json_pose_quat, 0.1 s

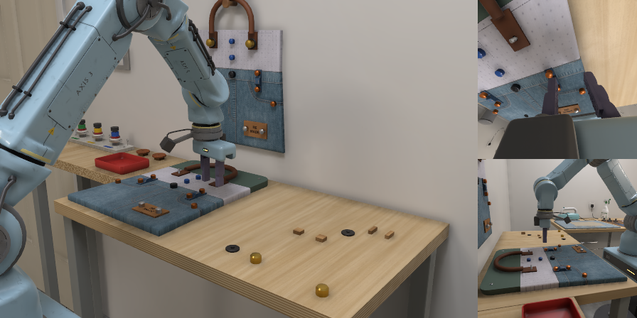R 578 53 62, 1 1 -100, -16 -99 -1, 37. Camera -172 -667 393, 74 62 -27, 64 -77 -1
{"arm": {"position": [0.578, 0.053, 0.062], "rotation": [0.005, -0.997, 0.081, -0.003], "gripper": 0.037}}

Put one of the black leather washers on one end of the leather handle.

{"arm": {"position": [0.546, 0.013, 0.062], "rotation": [0.001, -0.998, 0.064, 0.000]}}
